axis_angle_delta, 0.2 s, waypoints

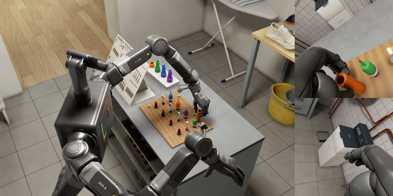R 560 -236 389, 0 0 -100, 100 0 0, 96, tips 15 -12 123, 21 106 124, 4 106 125, -13 107 122, -28 104 102. L 506 389 80, 0 0 -100, -71 71 0, 24, tips 15 -27 125, 24 -67 125, 6 -66 126, -10 -40 66, -21 -39 59. Base. Camera 383 -918 1398, -10 73 -68, 99 11 -3

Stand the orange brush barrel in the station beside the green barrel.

right position: 0.0 0.1 0.0
left position: 0.0 0.0 0.0; gripper: 0.6; thumb: 0.0 -0.6 0.0; index: 0.0 0.4 0.0; middle: 0.0 0.5 0.0; ring: 0.0 0.0 0.0; little: 0.0 -0.1 -0.1
base: 0.0 0.0 0.0
